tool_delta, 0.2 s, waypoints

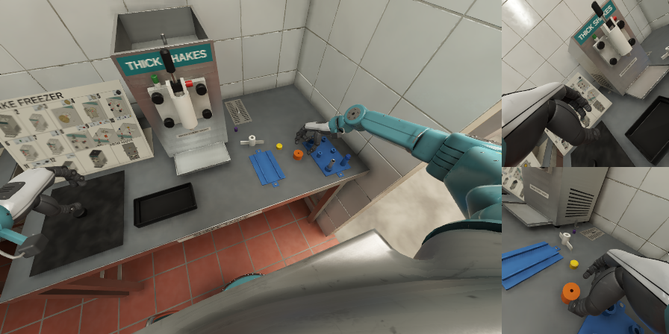R 211 568 495, -28 94 -20, -58 0 82, 34, tips 15 13 125, 15 80 126, 6 43 74. L -392 376 186, -6 95 31, 17 31 -93, 36, tips 16 -21 124, 24 -72 125, 6 -72 125. Base. Camera 1345, 0 82 57, 100 0 0

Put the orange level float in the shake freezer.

R500501520500500500499i500500500m500500500 L500500500500500500501t500500500m500500500 B500500500
